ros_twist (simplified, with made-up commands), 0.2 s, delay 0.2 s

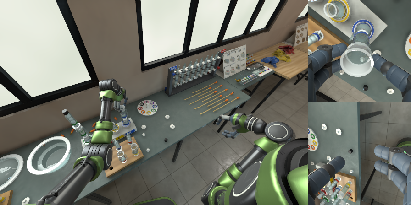R 389 -433 1109, 38 17 -91, -83 -38 -41, 41, tips 0 -29 145, 12 28 147, -12 28 147. L 700 96 1029, -7 6 -100, 79 -60 -9, 31, tips 0 23 144, 12 -25 146, -12 -26 145. Base. Camera 107 -16 1692, 66 -12 -74, -18 -98 0

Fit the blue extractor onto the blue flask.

right_twist: {linear: {x: 0.008, y: 0.001, z: -0.003}, angular: {x: 0.00, y: 0.00, z: 0.00}}
right_gripper: {position: 0.041}
right_thumb: {thumb_x: 0.000, thumb_y: 0.000, thumb_z: 0.000}
right_index: {index_x: 0.000, index_y: 0.000, index_z: 0.000}
right_middle: {middle_x: 0.000, middle_y: 0.000, middle_z: 0.000}
left_twist: {linear: {x: 0.007, y: 0.001, z: -0.005}, angular: {x: 0.00, y: 0.00, z: 0.00}}
left_gripper: {position: 0.017}
left_thumb: {thumb_x: 0.000, thumb_y: 0.000, thumb_z: 0.000}
left_index: {index_x: 0.000, index_y: 0.000, index_z: 0.000}
left_middle: {middle_x: 0.000, middle_y: 0.000, middle_z: 0.000}
cmd_vel: {linear: {x: 0.000, y: 0.000}, angular: {z: 0.00}}
